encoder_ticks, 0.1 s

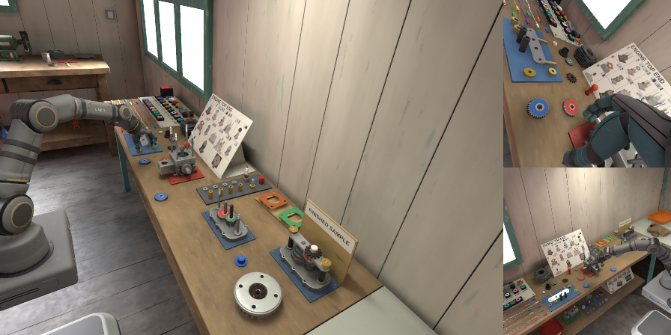R joints -52 35 -15 78 -5 33 22, 508 369 125, 0 -1 -100, 92 40 0, 58, tips 13 4 105, 20 75 106, 6 75 105. Torso joints 461. Base. Camera 248 -804 726, 50 70 -51, 84 -54 8
1461,2446,1881,2936,1986,2418,2299,58,13,4,105,20,75,106,6,75,105,461,0,0,2048

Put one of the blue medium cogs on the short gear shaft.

1440,2584,1901,2768,1986,2445,2318,59,13,4,105,20,75,106,6,75,105,461,0,0,2048
